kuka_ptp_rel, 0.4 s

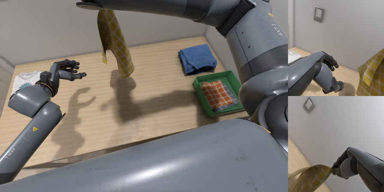R joints 76 42 -53 119 39 -107 64, 566 -27 451, 24 -23 -94, 97 12 22, 0, tips 15 44 123, 24 51 125, 6 51 126, -13 47 121. L joints -8 52 -24 132 8 -37 105, 521 154 226, 36 -75 -56, -90 -43 -1, 44, tips 17 -17 123, 26 -77 125, 6 -77 125, -15 -77 121. Torso joints 712. Base. Camera 111 -17 667, 44 -12 -89, -26 -96 0

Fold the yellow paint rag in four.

R: PTP_REL {A1 0.06, A2 0.00, A3 0.09, A4 -0.03, A5 0.08, A6 -0.05, A7 -0.05}
R: GRIP(0.1)
L: PTP_REL {A1 -2.31, A2 -10.81, A3 -3.06, A4 2.02, A5 -15.51, A6 -9.88, A7 6.05}
L: GRIP(43.5)
SET_torso({t1 -0.8})
